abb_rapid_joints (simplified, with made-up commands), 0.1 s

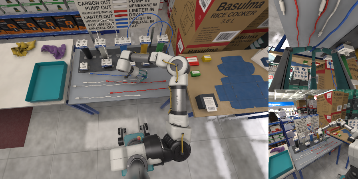R joints 121 15 -126 83 -85 96 -104, 593 -178 861, 4 -61 -79, 95 -22 21, 5, tips 0 -10 197, -2 8 195, -7 6 198. Torso joints 239. Base. Camera 160 -12 1736, 35 -6 -93, -16 -99 0
MoveAbsJ [120.8,15.3,-126.4,83.1,-85.1,95.5,-104.5], v10, fine, tool0;
g_MoveTo 5.5;
Set_thumb [0.0,-9.9,196.9];
Set_index [-1.6,8.2,195.4];
Set_middle [-7.2,5.8,197.9];
Set_torso [239.0];
Set_base [0.0,0.0,0.0];

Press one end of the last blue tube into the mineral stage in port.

MoveAbsJ [129.3,25.8,-127.8,99.7,-88.2,92.9,-91.1], v800, fine, tool0;
g_MoveTo 56.5;
Set_thumb [0.0,25.9,179.9];
Set_index [-33.8,-19.7,171.8];
Set_middle [33.8,-19.5,170.5];
Set_torso [240.0];
Set_base [-0.1,-0.1,0.0];
